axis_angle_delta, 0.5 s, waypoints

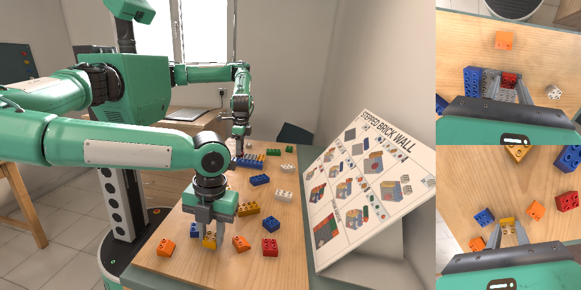R 566 -459 38, 0 0 -100, 100 -4 0, 31. L 530 35 41, 1 0 -100, 4 100 0, 38. Base. Camera 690 -795 406, -28 89 -37, 96 30 -1

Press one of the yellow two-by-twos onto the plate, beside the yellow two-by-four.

right position: 0.9 7.9 4.4; rotation: -0.17 -0.98 0.05 0.1; gripper: 0.0
left position: 4.6 5.4 4.9; rotation: -0.02 0.00 1.00 8.1; gripper: 4.4
base: 0.0 0.0 0.0
